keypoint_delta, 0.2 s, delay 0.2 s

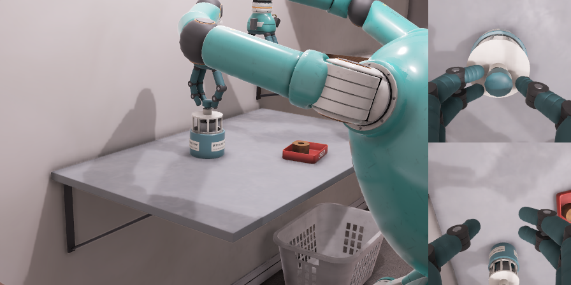R 136 252 1697, 0 100 1, 78 1 -63, 41, tips 0 -30 145, 12 28 147, -12 28 147. L -11 326 1516, 1 100 0, 68 0 -74, 33, tips 0 26 145, 12 -24 146, -12 -24 146. Base. Camera 1206, 0 28 96, 100 -2 0

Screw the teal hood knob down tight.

R500500500t500500500m500501500 L501498500521500545478501457t500501500i500499501m500499500 B500500500
